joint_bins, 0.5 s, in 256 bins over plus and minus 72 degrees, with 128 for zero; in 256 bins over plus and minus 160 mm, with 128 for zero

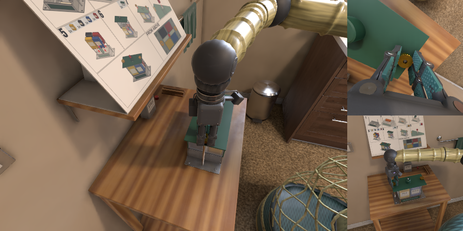R joints 95 4 92 92 95 91 -116, 635 263 175, 0 2 -100, -42 91 2, 27. Torso joints 630. Camera 541 567 581, 38 -59 -71, -87 -49 -7

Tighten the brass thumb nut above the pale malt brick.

130 128 126 128 130 127 227 42 127
